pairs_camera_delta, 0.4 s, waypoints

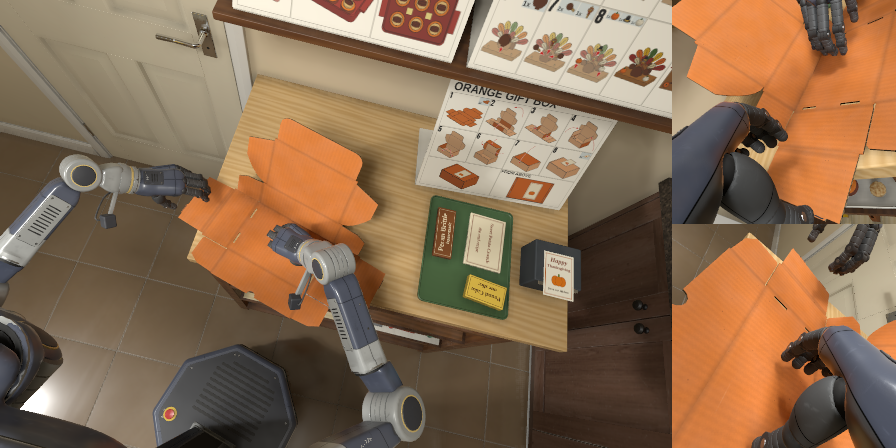R -108 72 955, 1 20 98, -85 -51 11, 83, tips 15 -3 125, 21 95 126, 4 95 125, -12 95 122, -28 96 107. L -361 -56 956, 18 29 94, -96 25 10, 71, tips 15 -3 124, 21 -89 125, 4 -90 125, -12 -92 122, -27 -88 110. Base. Camera 1876, 9 -35 -93

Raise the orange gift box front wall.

R: position x=+12 y=-4 z=+24 rotation rx=-9.0 ry=-5.9 rz=+1.3 grip=-24 thumb thumb_x=+1 thumb_y=+21 thumb_z=+1 index index_x=+0 index_y=-10 index_z=+1 middle middle_x=+0 middle_y=-7 middle_z=+0 ring ring_x=+0 ring_y=+0 ring_z=+0 little little_x=+0 little_y=+0 little_z=+0 | L: position x=+20 y=+94 z=-33 rotation rx=+1.3 ry=-4.6 rz=-12.5 grip=-29 thumb thumb_x=+0 thumb_y=-22 thumb_z=-1 index index_x=+0 index_y=+15 index_z=+0 middle middle_x=+0 middle_y=+12 middle_z=+0 ring ring_x=+0 ring_y=+16 ring_z=+0 little little_x=+0 little_y=+10 little_z=+0 | base forward=+0 left=+0 turn_left=+0.0
